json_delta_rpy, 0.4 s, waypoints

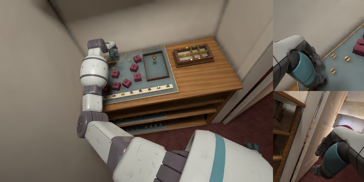R 428 -70 624, 56 13 -82, 83 -17 53, 30, tips 21 33 154, 30 83 155, 6 83 154. L 576 898 895, 6 7 -100, -90 -42 -8, 23, tips 21 -36 153, 30 -80 154, 5 -80 154. Base. Camera 61 249 1604, 38 40 -83, 51 -84 -18

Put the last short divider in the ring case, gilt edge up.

{"right": {"position": {"x": 0.0, "y": 0.1, "z": 0.0}, "rotation": {"roll": -0.1, "pitch": 0.0, "yaw": -0.1}, "thumb": {"thumb_x": -0.1, "thumb_y": 0.1, "thumb_z": 0.0}, "index": {"index_x": 0.0, "index_y": -0.4, "index_z": -0.4}, "middle": {"middle_x": 0.0, "middle_y": 0.2, "middle_z": 0.1}}, "left": {"position": {"x": -48.7, "y": 77.8, "z": -26.0}, "rotation": {"roll": 1.8, "pitch": -0.1, "yaw": 12.0}, "thumb": {"thumb_x": 0.0, "thumb_y": -0.1, "thumb_z": 0.0}, "index": {"index_x": 0.0, "index_y": -0.5, "index_z": -0.4}, "middle": {"middle_x": 0.0, "middle_y": 0.1, "middle_z": 0.0}}, "base": {"forward": 0.0, "left": 0.1, "turn_left": 0.0}}
